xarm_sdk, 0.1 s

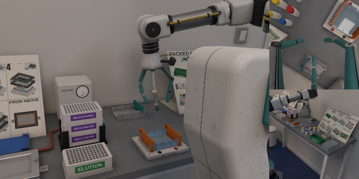R 563 -120 99, -1 -20 -98, -3 98 -20, 73, tips 0 -43 200, 37 22 199, -37 22 199. Camera -163 280 413, 88 -37 -30, -37 -93 4
arm.set_servo_cartesian([563.3, -120.1, 98.7, -168.6, -0.6, -178.6])
arm.set_gripper_position(353)
arm.move_thumb(0.0, -42.6, 199.6)
arm.move_index(36.9, 21.7, 199.2)
arm.move_middle(-36.9, 21.8, 199.2)

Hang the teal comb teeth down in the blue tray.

arm.set_servo_cartesian([633.5, -113.9, 95.8, -180.4, 0.2, -178.5])
arm.set_gripper_position(251)
arm.move_thumb(0.0, -30.6, 199.6)
arm.move_index(26.9, 15.7, 199.2)
arm.move_middle(-26.9, 15.8, 199.2)
